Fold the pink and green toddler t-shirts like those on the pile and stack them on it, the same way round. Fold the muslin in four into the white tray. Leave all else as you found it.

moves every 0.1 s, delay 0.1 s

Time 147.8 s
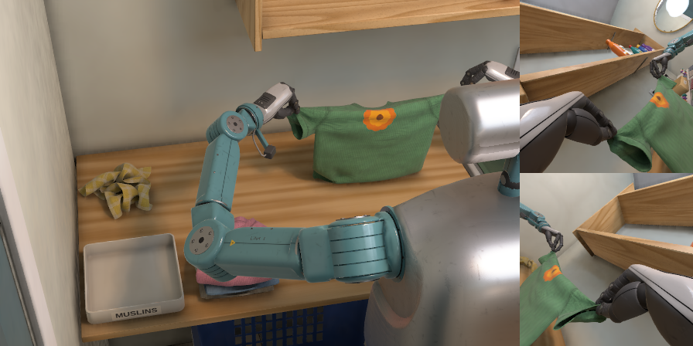C540 R622749619434567534440426531000t514540624i522548625m503548626e696757536 L522749598546568557457573447000t512453623i521454624m503450626e482752491

R504519478498496496500 L504520478496503503500
R504520478498496496500 L505520479497503503500
R504520479498496496500 L505520479497504503500
R504520479498496496500 L505519478496504503500
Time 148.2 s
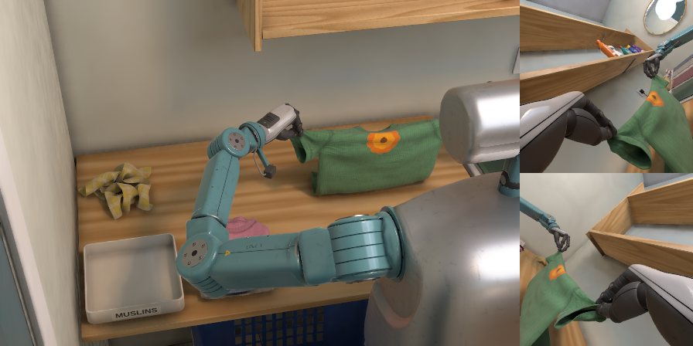C540 R624757609437572529434431529000t514540624i522548625m503548626e701759529 L524757588545572552452569446000t512453623i521454624m503450626e479753483

R504520478498497495500 L504519478496504503500
R504519477498497495500 L504520478496504503500
R504519478498496495500 L505519478496504504500
R504519478497496495500 L505518478496504504500
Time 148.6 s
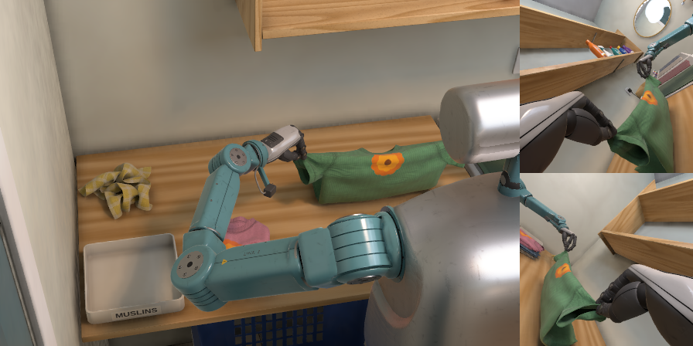C540 R626766600441577524428436528000t514540624i522548625m503548626e706760523 L526766579545577545446564445000t512453623i521455624m503450626e478754476

R504518477497496494500 L506518478496504504500
R504517477498495494500 L506518477496504505500e493492487
R503517477498495493500e512492490 L506517477495504506500
R503516477498496493500 L505516478495504506500
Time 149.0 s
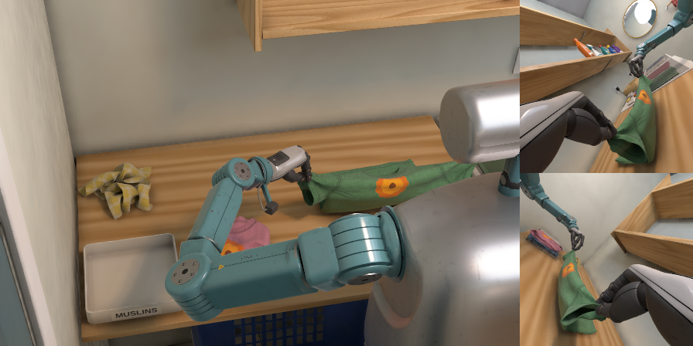C540 R628774590446582518422443525000t514540624i522548625m503548626e710759518 L528774569542582538439557445000t512453623i521455624m503450626e475752470

R503515479498496494500 L505514480496504505500
R503512483498497495500 L505512483496504503500
R502508489498498497500 L503509488497503502500
R501504493499498498500 L502505493
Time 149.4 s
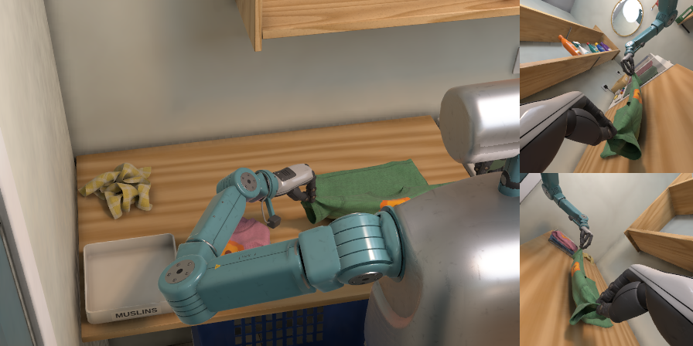C540 R630781581453587513416451522000t514540624i522548625m503548626e715756514 L531780560538587531432549446000t512453623i521455624m503450626e473749466

R500502496 L500502497499500501500
hold
hold
hold
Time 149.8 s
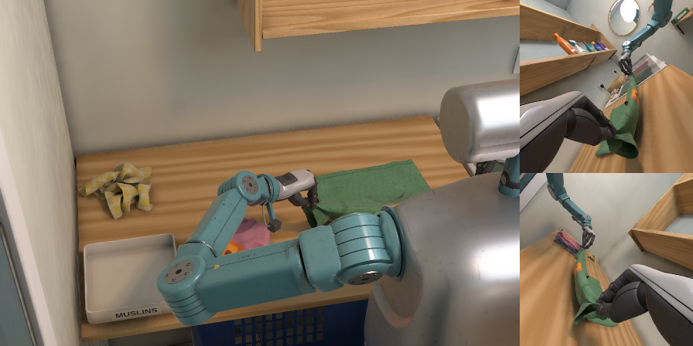C540 R630782579454588511414453521000t514540624i522548625m503548626e715756514 L531782558537588529430547445000t512453623i521455624m503450626e473749466

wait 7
R500503497500500499500 L501502497500501501500
R501506494500500497500 L502506494499501502500
R501510489499499496500 L503510490497501504500
R501513486498498495500 L504513487496501505500
